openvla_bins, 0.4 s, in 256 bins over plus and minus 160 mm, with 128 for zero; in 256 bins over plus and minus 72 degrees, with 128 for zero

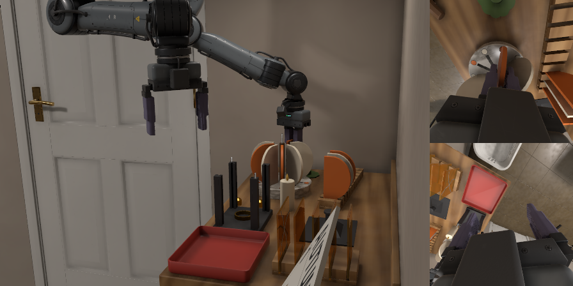R -75 -34 990, 3 97 23, -94 11 -33, 94. L 248 16 1581, 3 97 23, 73 13 -67, 19. Base. Camera 1310, -3 -97 -23

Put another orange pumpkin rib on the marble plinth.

128 128 128 128 128 128 255 128 116 125 128 128 128 50 128 128 128
